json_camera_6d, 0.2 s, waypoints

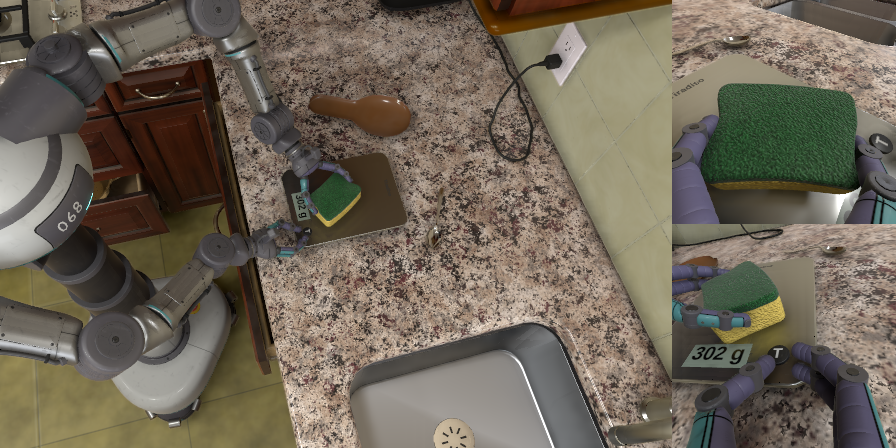R -68 21 1024, 80 -19 57, 40 88 -26, 10, tips 0 -12 96, 8 10 97, -8 10 97. L -10 -57 1055, 63 75 19, -68 65 -33, 81, tips 0 47 95, 8 -45 96, -8 -46 95. Camera 978, 5 -41 -91
{"right": {"position": [-0.068, 0.021, 1.024], "rotation": [0.453, -0.433, -0.779, 0.397, 0.881, -0.259], "gripper": 0.010, "thumb": [0.000, -0.012, 0.096], "index": [0.008, 0.010, 0.097], "middle": [-0.008, 0.010, 0.097]}, "left": {"position": [-0.010, -0.057, 1.055], "rotation": [0.370, -0.074, -0.926, -0.685, 0.652, -0.325], "gripper": 0.081, "thumb": [0.000, 0.047, 0.095], "index": [0.008, -0.045, 0.096], "middle": [-0.008, -0.046, 0.095]}}

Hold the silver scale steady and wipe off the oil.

{"right": {"position": [-0.068, 0.022, 1.026], "rotation": [0.455, -0.433, -0.778, 0.396, 0.881, -0.258], "gripper": 0.012, "thumb": [0.000, -0.011, 0.096], "index": [0.008, 0.011, 0.097], "middle": [-0.008, 0.014, 0.098]}, "left": {"position": [-0.002, -0.081, 1.049], "rotation": [0.370, -0.075, -0.926, -0.685, 0.652, -0.326], "gripper": 0.066, "thumb": [0.000, 0.043, 0.097], "index": [0.008, -0.041, 0.097], "middle": [-0.008, -0.042, 0.097]}}
